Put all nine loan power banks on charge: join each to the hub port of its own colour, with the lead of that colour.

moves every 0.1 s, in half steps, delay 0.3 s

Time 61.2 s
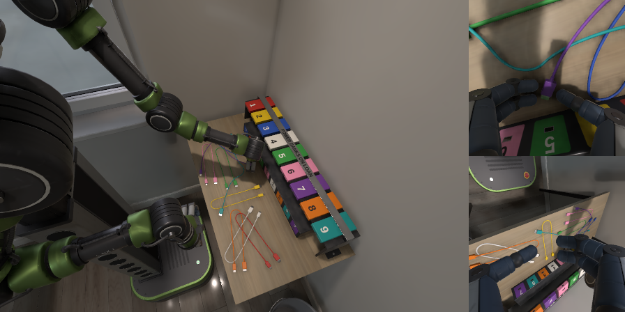C555 R469684314505581558472446579025t500478630i512521630m488521630e383619261 L519728397500600500507500600024t500521629i512480630m488480631e441632386

L484500501
Lt500501501
hold
hold
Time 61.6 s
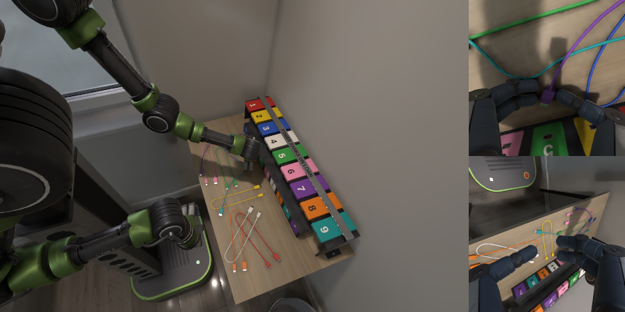C555 R469684314505581558471446579025t500478630i512521630m488521630e383619261 L516728398500600500507500600024t500521629i512480630m488480631e437634386

hold
L496500501500514500500
L496500501500526500500
L495498504500534500500t500501501
L497500503500534500500
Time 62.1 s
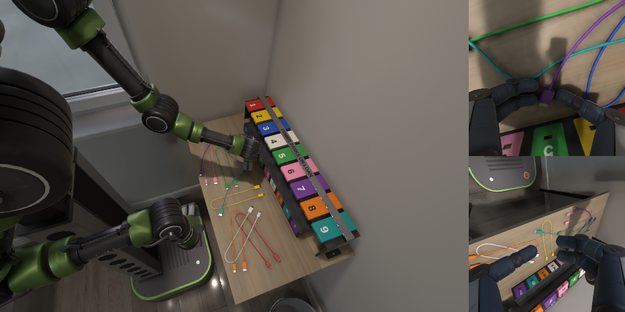C555 R469684314505581558471446579025t500478630i512521630m488521630e383619261 L516728398500600500509499600024t500521629i512480630m488480631e437634387

L499504502500524500500
L498510501
Lt500501501
L498510499t500497501i500504501m500504500
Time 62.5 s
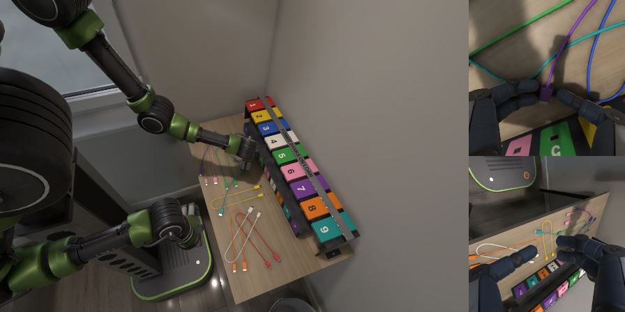C555 R469684314505581558471446579025t500478630i512521630m488521630e383619261 L515728398500600501528499596024t500521629i512480630m488480631e432636387

Lt500496501i500504501m500505500
Lm500505500
Lt500496501i500505500m500505500
Lt500496501i500505500m500505500
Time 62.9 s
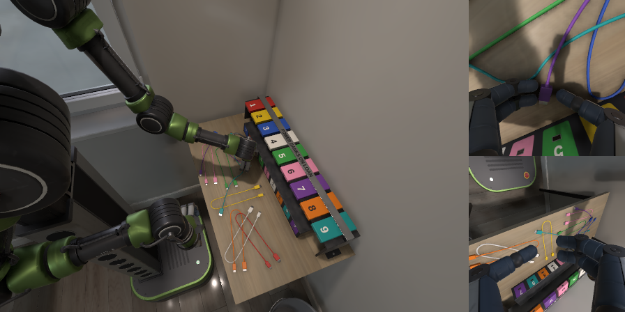C555 R469684314505581558471446579025t500478630i512521630m488521630e383619261 L515728398500600501529499596021t500520629i512482631m488482631e432636387

Lt500496501i500505500m500505500
L495508497498500501500t500501501i500505500m500500499
Lt500499500i500501499m500501499
Lt500497498i500502498m500503498
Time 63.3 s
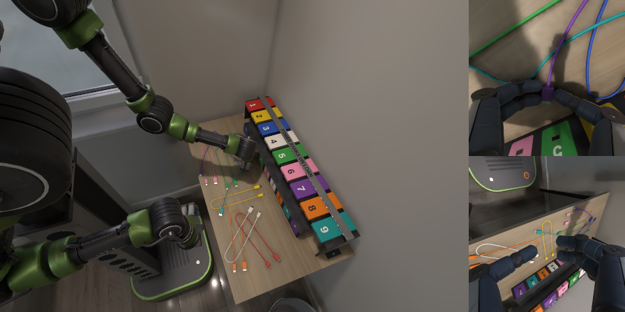C555 R469684314505581558471446579025t500478630i512521630m488521630e383619261 L516728398500600501529499596013t500517629i512486631m488486631e432636387

Lt500495498i500502498
Lt500496499
L498508499498500501500
hold
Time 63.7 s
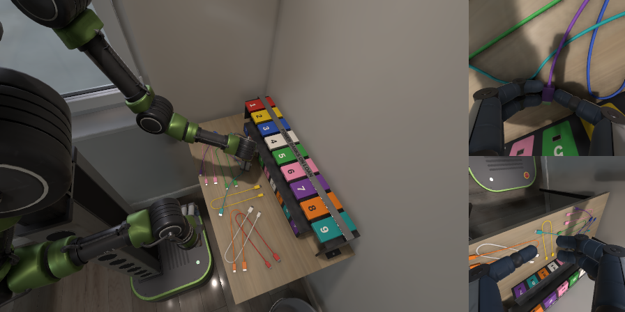C555 R469684314505581558471446579025t500478630i512521630m488521630e383619261 L516728398500600501530499595012t500516628i512487630m488487630e432636387

hold
hold
L496500499t500496499i500503499m500504499
L496494499t500493497i500506497m500506497
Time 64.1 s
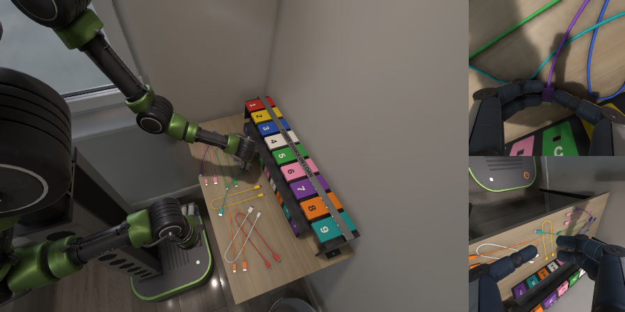C555 R469684314505581558471446579025t500478630i512521630m488521630e383619261 L516729398500600501530499595012t500516628i512487630m488487630e432636387

L498486499t500491496i500507497m500507497
L500480500
L498476501
L495474504500498500500
L484472515500492500500
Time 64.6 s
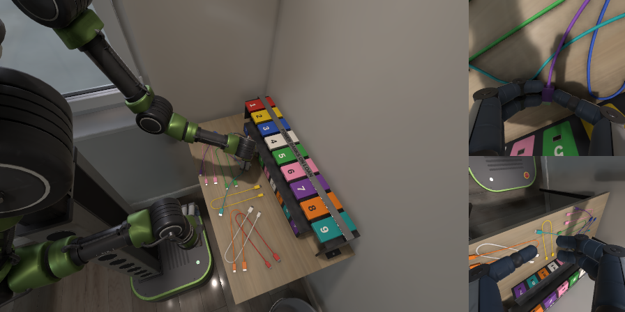C555 R469684314505581558472446579025t500478630i512521630m488521630e383619261 L515727398500600500530500595011t500515628i512487630m488487630e431637387

L469472530500484500500
L450468548500474500500
L435462561500468500500
L423452573500462500500
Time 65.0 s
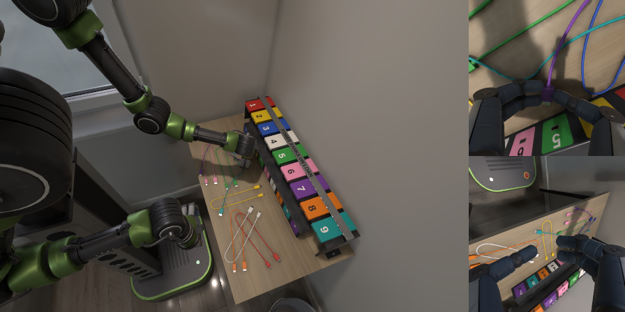C555 R469684314505581558471446579025t500478630i512521630m488521630e383619261 L514723399500600500527500596011t500515628i512487630m488487630e427638388

L417442579500458500500
L417432579500454500500
L417422572501452502500
L421414563501450502500
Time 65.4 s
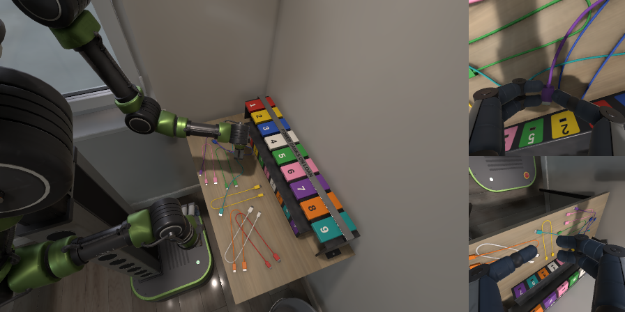C555 R469684314505581558471446579025t500478630i512521630m488521630e383619261 L503716410500600500508500600011t500515628i512487630m488487630e416640390

L422406554502450501500
L424400545505452503500
L426396539511456503500
L428390525521466500500
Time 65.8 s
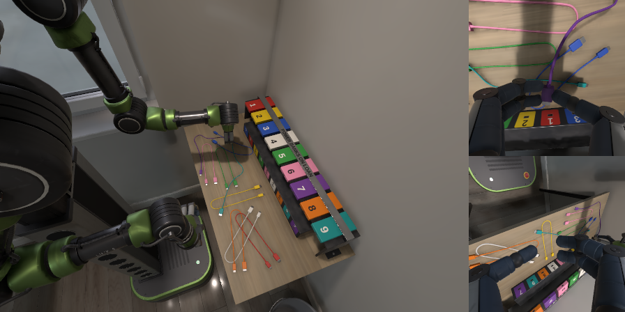C555 R469684314505581558471446579025t500478630i512521630m488521630e383619261 L488702423501600500478501598011t500515628i512487630m488487630e406641391

L435384513532480497500
L443380496544498493500
L452378479551514489500
L465378460554526486500
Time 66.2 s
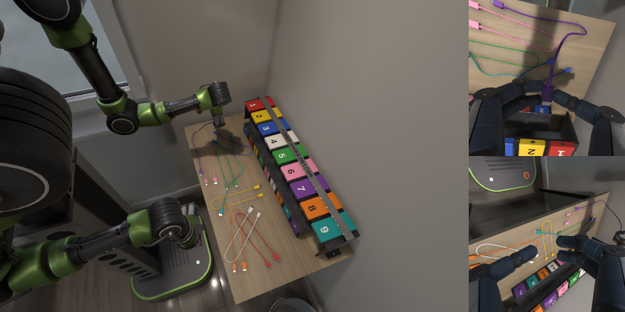C555 R469684314505581558471446579025t500478630i512521630m488521630e383619261 L475683429500600508455493589011t500515628i512487630m488487630e399641389

L478378448553534482500
L492382438546538480500
L503386432537540477500
L522398427523536472500
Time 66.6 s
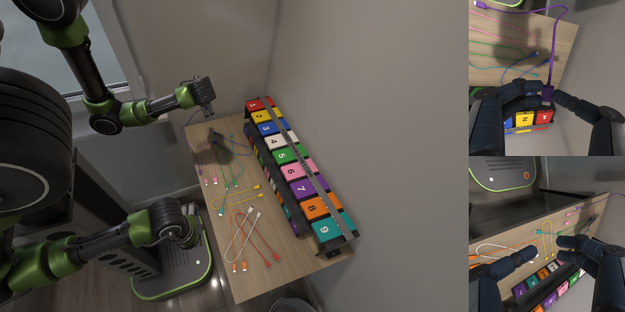C555 R469684314505581558471446579025t500478630i512521630m488521630e383619261 L468661426510593536461470587011t500515628i512487630m488487630e385640390

L542410423510532472500
L564424419500526473500
L578432417492522473500
L581436416488520474500
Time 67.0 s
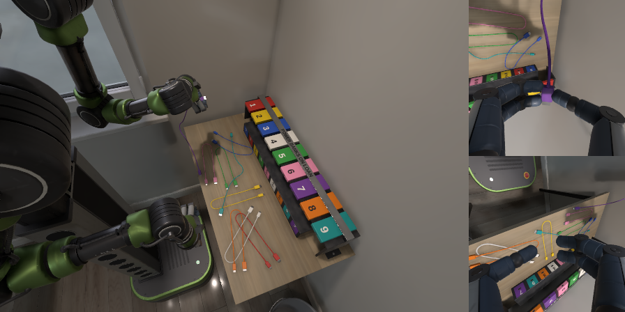C555 R469684314505581558471446579025t500478630i512521630m488521630e383619261 L469642415532580550474457586011t500515628i512487630m488487630e382639397

L578434417488518474500
L569434423489516476500
L559434431487514477500
L553434439487512479500
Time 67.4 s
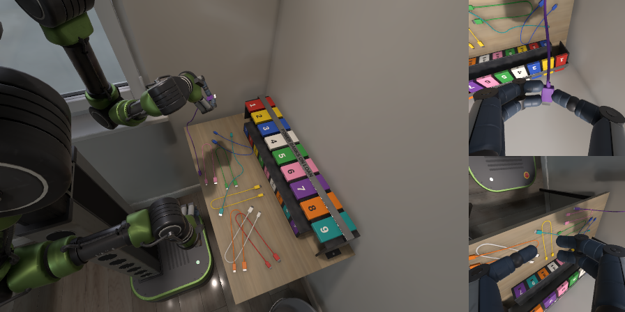C555 R469684314505581558471446579025t500478630i512521630m488521630e383619261 L483629400551576541480464591011t500515628i512487630m488487630e396641393

L548432442487510479500
L545430447487508479500
L544426452485506477500
L546416457484504475500
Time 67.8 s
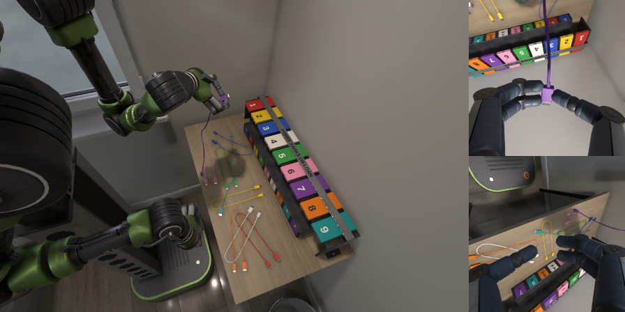C555 R469684314505581558471446579025t500478630i512521630m488521630e383619261 L494618387564570531483473595011t500515628i512487630m488487630e408641385

L546408464484502473500
L542408471484502475500
L534418480486500479500
L521446487490500486500
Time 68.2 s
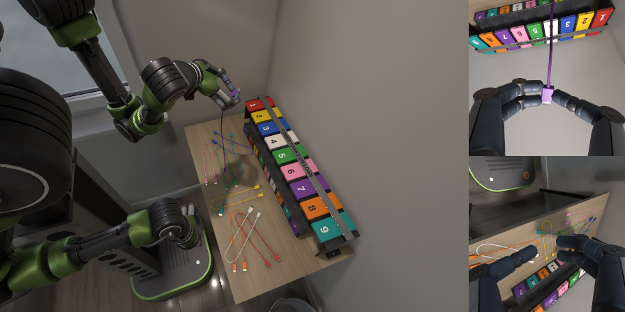C555 R469684314505581558471446579025t500478630i512521630m488521630e383619261 L502604378574563523483484597011t500515628i512487630m488487630e421638377

L509474495
L500492500
hold
hold
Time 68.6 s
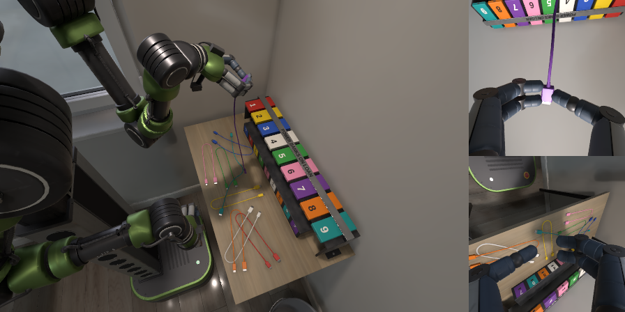C555 R469684314505581558471446579025t500478630i512521630m488521630e383619261 L508591375581556519482494598011t500515628i512487630m488487630e430635371

hold
hold
L499500502
hold
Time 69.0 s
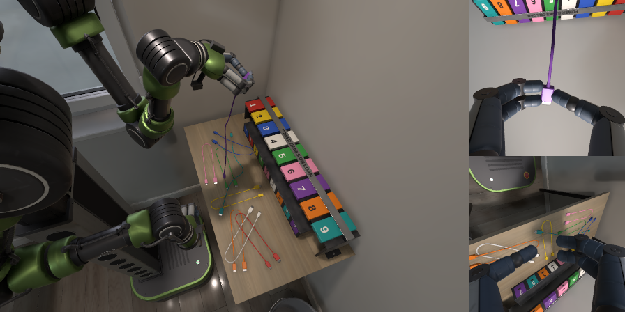C555 R469684314505581558471446579025t500478630i512521630m488521630e383619261 L508590375581556518482494598011t500515628i512487630m488487630e430635371

L497500503
hold
hold
hold
